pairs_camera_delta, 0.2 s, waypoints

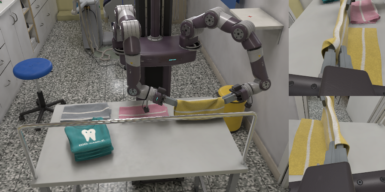R 161 38 1335, 94 34 5, -4 25 -97, 2. L 374 29 1346, -91 40 -3, -14 -25 96, 10. Base. Camera 1696, -1 -82 -57

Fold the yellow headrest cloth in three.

R: position x=+1 y=+3 z=+1 rotation rx=-2.7 ry=+1.6 rz=+2.1 grip=-2 | L: position x=+4 y=+10 z=-9 rotation rx=-3.0 ry=+4.3 rz=+1.4 grip=-4 | base forward=+0 left=+1 turn_left=+0.0
